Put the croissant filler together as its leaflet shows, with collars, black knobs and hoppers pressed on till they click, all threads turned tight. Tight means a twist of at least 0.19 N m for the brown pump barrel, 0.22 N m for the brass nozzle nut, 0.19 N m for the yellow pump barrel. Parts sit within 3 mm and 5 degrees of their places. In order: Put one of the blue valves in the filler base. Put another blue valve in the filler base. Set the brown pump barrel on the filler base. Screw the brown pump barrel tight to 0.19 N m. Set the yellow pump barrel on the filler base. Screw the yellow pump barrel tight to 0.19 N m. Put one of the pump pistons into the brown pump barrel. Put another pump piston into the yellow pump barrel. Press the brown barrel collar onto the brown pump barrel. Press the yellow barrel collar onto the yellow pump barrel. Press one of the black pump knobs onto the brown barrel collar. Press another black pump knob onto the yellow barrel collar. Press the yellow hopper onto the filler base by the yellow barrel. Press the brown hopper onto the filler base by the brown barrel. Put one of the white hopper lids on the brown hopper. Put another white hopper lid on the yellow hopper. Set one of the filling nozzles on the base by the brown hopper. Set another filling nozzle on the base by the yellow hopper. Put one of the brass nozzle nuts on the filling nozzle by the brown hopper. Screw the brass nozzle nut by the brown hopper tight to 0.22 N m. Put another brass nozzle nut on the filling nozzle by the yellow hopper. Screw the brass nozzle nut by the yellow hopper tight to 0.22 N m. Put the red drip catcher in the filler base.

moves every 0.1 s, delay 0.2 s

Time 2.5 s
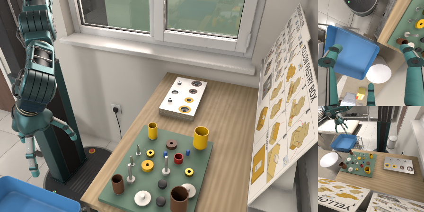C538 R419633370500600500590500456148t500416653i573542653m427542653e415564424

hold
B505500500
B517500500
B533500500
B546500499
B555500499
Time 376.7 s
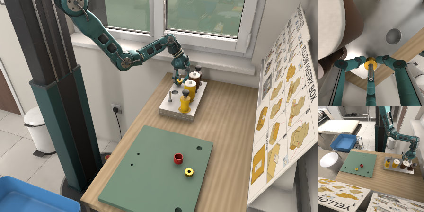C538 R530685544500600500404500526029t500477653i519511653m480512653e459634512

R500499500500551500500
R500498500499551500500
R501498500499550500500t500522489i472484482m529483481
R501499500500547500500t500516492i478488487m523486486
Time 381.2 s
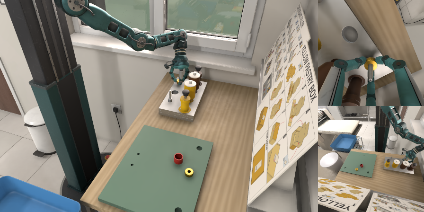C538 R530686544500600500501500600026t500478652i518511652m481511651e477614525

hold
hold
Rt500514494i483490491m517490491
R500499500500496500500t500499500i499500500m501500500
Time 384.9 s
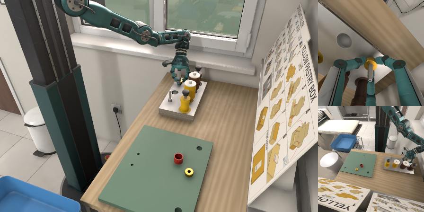C538 R530686544500600500522500597026t500478651i518510651m481511651e481609527

Rt500521490i475485484m526485484
R500499500500496500500t500508497i490494495m511494495
R500499500500482500500t500499500i500500501m500500501
R500499500500466500500t500499500i501500500m499500500
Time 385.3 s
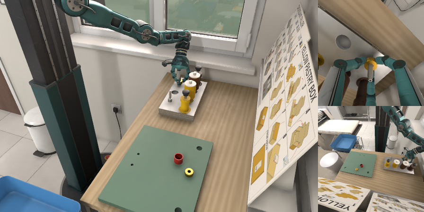C538 R530686544500600500522500598027t500478651i518510651m481511652e481608527

R500499500500456500500t500499500i501501500m499501500
R500500499500451500500t500499499i501501499m498501499
R500501500500449500500t500499499
R499501499500449500500
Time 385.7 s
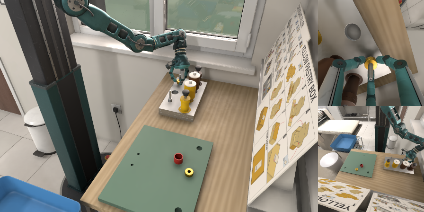C538 R531685544500600500466499594032t500475652i521512652m479512652e471622522

R499500499500449500500
R500500499500450499500t500501500
R500500500500449499500t500500501i501501500
R499500500500450500500m499500500
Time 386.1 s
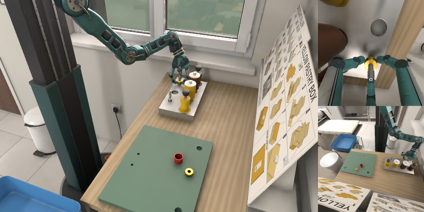C538 R531686544499600500412500547034t500475651i521512652m478513651e461632515

R500500499500464500500
R501500499i501501500
R501500500500496500500t500499500m499501500
R500500500i501501501m499501501
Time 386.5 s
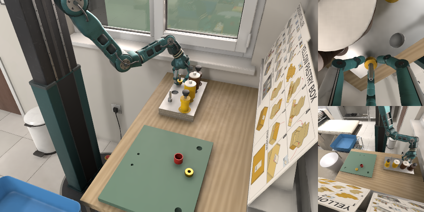C538 R531686544500600500400500498035t500474652i522513652m478513651e457636509

Rt500498501
Rt500500501
Rt500504500i496498500m504498500
R500500500500501500500t500506500i495497500
Rt500506500m504498500
